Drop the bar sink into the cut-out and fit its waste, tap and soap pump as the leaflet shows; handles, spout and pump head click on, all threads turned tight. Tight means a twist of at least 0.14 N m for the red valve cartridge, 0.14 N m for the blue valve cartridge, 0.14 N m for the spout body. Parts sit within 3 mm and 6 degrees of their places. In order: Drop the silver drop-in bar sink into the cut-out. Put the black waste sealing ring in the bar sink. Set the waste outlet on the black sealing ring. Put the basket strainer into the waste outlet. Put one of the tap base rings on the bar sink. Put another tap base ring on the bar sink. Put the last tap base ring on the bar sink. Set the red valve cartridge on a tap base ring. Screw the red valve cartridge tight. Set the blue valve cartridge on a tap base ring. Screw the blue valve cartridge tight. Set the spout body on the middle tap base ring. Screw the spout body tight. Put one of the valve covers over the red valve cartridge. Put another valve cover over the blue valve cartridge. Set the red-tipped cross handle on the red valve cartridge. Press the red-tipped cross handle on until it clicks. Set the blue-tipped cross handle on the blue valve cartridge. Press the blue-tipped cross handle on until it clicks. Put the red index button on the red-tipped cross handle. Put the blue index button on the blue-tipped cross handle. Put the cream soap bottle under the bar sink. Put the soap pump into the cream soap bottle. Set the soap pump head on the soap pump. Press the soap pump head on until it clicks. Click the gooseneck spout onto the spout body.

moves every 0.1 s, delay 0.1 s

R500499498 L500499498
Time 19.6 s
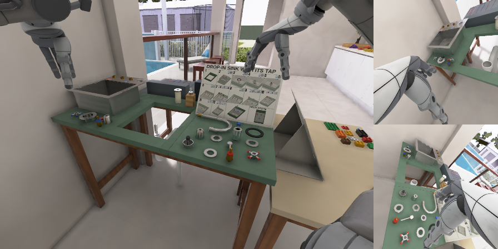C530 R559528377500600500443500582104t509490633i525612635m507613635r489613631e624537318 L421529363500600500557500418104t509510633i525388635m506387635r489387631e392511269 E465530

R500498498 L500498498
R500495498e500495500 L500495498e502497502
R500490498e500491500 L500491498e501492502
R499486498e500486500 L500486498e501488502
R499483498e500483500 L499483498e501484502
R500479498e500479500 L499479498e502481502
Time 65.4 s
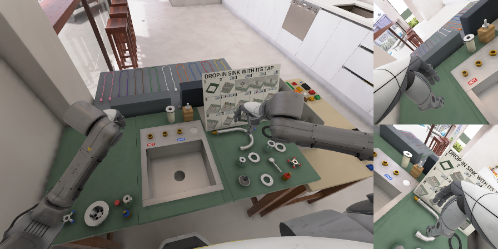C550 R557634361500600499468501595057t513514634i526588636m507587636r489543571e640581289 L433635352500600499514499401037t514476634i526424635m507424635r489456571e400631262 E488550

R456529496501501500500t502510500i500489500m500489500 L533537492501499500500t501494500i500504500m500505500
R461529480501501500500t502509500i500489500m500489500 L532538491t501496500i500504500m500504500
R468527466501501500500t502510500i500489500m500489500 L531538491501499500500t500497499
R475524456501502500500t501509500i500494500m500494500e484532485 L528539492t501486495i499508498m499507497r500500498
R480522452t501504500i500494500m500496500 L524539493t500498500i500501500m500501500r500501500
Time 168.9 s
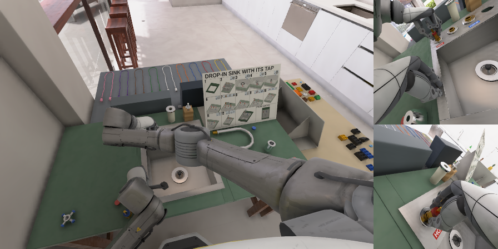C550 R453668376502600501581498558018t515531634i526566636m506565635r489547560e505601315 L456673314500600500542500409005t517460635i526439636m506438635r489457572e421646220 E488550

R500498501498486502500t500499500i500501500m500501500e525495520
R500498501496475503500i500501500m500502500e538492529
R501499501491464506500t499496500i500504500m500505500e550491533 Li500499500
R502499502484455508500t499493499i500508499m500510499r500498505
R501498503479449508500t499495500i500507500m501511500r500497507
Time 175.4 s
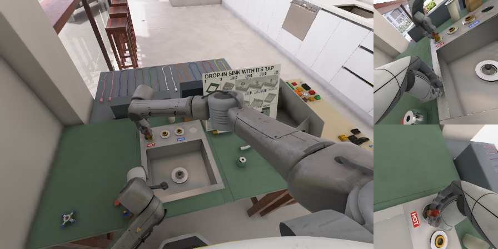C550 R451667376530591471433542562021t515532635i526566635m507572636r489546560e531587337 L456673313500600500542500409005t517460635i526438635m506438635r489457572e421646219 E488550

R506500501500555498500t502520493e499511494
R507500500499555499500t502520493e497511494
R507500499499555499500t502521494e494511492 Lt500502500
R507500498499555499500t501520494e490511491
R506500497499555499500t501521494e488511490
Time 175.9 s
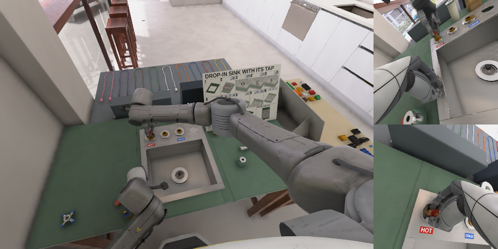C550 R452667376491591459518542589021t515532634i526566635m507571636r489546560e532593334 L456673313500600500542500409006t517460634i526438635m506438635r489457572e421646219 E488550

R505500496499555499500t501521494e486510489
R505500495498555500500t501521494e484510489 Li500501500
R504500495498553500500t501521494e483509488
R503500495499545500500t501521493e485507489
R502500495499534500500t501522493
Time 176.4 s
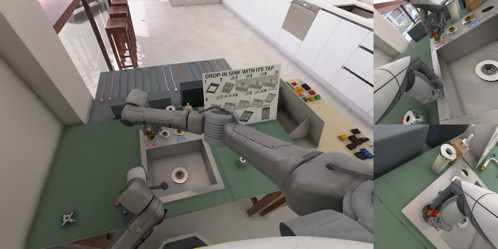C550 R453667376461591486585542532021t515531635i526565635m507571636r489546560e526599329 L456673313500600500542500409006t517461634i526439635m506438635r489457572e421646219 E488550

R501500497499519501500t501522493i499494498
Rt501522493
Rt501522493
Rt501522493
Rt501518495i499495499m500489496
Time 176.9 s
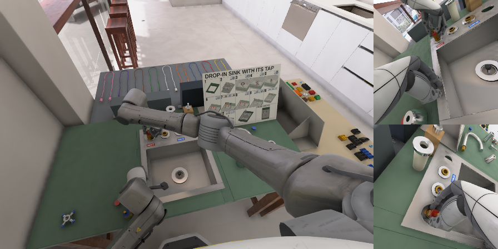C550 R453667376459591498591541503021t515531635i526565635m507570636r489546560e523600326 L456673313500600500542500409006t517460634i526439635m506438635r489457572e421646219 E488550

R501500499500499501500t500507499i500498500m500496499 Lt500501501
R501500499500498501500t500499500i500501500m500501500
R501500499500494501500
R500499500500489501500i500502500m500502500
R500499501500478501500t500500499m500502500
R499499502500467501500t500498500i500503500m500503500
R499499503500456500500t499495500i500507500m500505500r500499503e511490511
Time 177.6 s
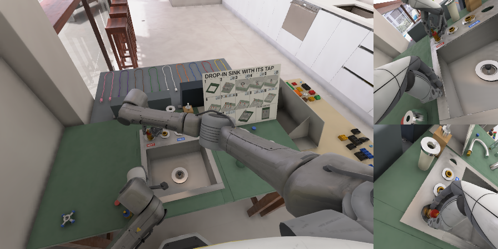C550 R453667376459591491589542518025t515529635i526567635m507572636r489546560e524600327 L456673313500600500542500409005t517460635i526439635m506438635r489457572e421646219 E488550

R498499503500448500500t499496500i500508500m500503500r500499506
R497499503500445501500t500499499
R496499502500444501500r500499506e510487511
R496499500500443501500r500499505e508485510
R497498500500444501500r500499504e505486509 Lt500502500
